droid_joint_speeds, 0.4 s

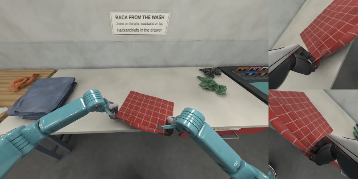R joints 23 30 -35 135 19 -114 59, 362 -177 861, -26 5 -96, 94 -20 -27, 0, tips 13 45 122, 22 53 125, 4 53 125. L joints 52 35 -58 115 40 -88 43, 452 124 867, -20 7 -98, -92 33 21, 0, tips 16 -48 122, 23 -54 126, 3 -45 123. Torso joints 297. Base. Head 0 42. Camera 156 0 1359, 74 0 -67, 0 -100 0

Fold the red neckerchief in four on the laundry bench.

[0.06, -0.01, 0.05, -0.10, 0.05, 0.04, -0.04, 1.00, 0.000, 0.000, 0.000, 0.000, 0.000, 0.000, 0.000, 0.000, 0.000, 0.12, -0.07, -0.04, -0.20, 0.07, 0.07, -0.09, 1.00, 0.000, 0.000, 0.000, 0.000, 0.000, 0.000, 0.000, 0.000, 0.000, -0.001, 0.000, 0.000, 0.000, 0.00, 0.00]
